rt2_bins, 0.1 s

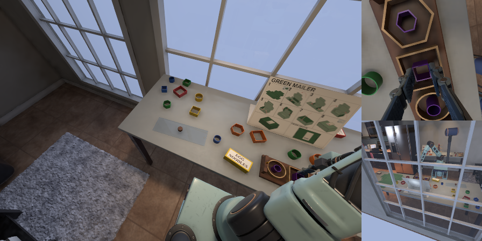R 343 -295 61, 0 1 -100, -100 3 0, 32. Base. Camera -15 165 711, 52 24 -82, 41 -91 0

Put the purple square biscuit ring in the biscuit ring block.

0 128 128 128 128 128 128 150 128 128 128
